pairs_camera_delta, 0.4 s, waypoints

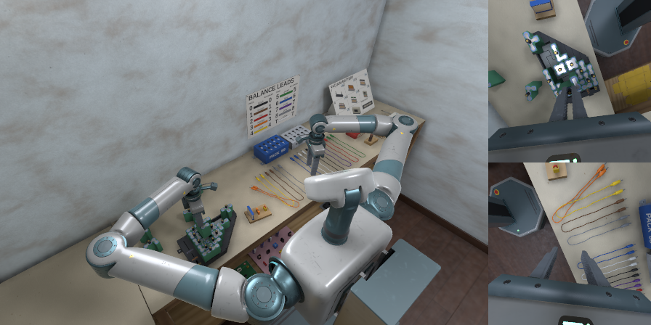R 331 27 1309, 5 74 67, -12 -66 74, 60. L -187 251 1119, 4 75 66, 38 60 -70, 11. Base. Camera 1093, -5 -75 -66

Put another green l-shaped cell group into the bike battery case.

R: position x=+0 y=+0 z=+0 rotation rx=+0.1 ry=+0.0 rz=+0.0 | L: position x=+1 y=+18 z=+17 rotation rx=-0.1 ry=+0.4 rz=+0.4 grip=-11 | base forward=+0 left=+0 turn_left=+0.0
